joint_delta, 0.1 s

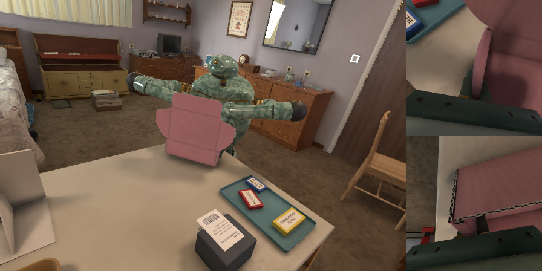R joints 132 40 -102 131 -139 98 -116, 546 -136 41, 49 0 -87, 1 100 0, 9. L joints 135 30 -105 126 -135 95 -111, 549 94 40, 49 1 -87, 0 -100 -1, 9. Torso joints 92. Base. Camera 1387 198 550, -87 -20 -45, -28 95 13

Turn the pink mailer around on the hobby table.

R501497499498500505502498 L502498498500499502499498 B516551447
